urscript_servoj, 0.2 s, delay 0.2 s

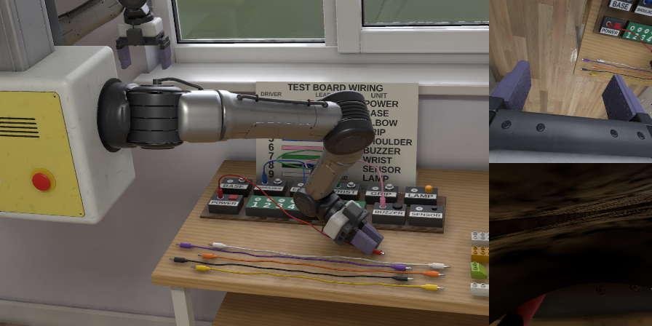R joints 69 55 -126 86 53 -96 -16, 361 -560 25, -33 -82 -47, 93 -37 0, 19. L joints 83 11 -64 91 83 -115 78, 506 -7 399, 0 0 -100, 0 -100 0, 94. Torso joints 491. Base. Camera -1072 -758 974, 85 28 -45, 27 -96 -9
servoj([1.2119, 0.9587, -2.1954, 1.5038, 0.9250, -1.6829, -0.2718]) # right
rq_move(203) # right
servoj([1.4499, 0.1851, -1.1100, 1.5937, 1.4507, -2.0094, 1.3553]) # left
rq_move(0) # left
set_torso([0.491])
set_base([0.000, 0.000, 0.0000])

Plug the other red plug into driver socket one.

servoj([1.2132, 0.9542, -2.2050, 1.5018, 0.9275, -1.6760, -0.2659]) # right
rq_move(254) # right
set_base([0.000, 0.000, -0.0001])
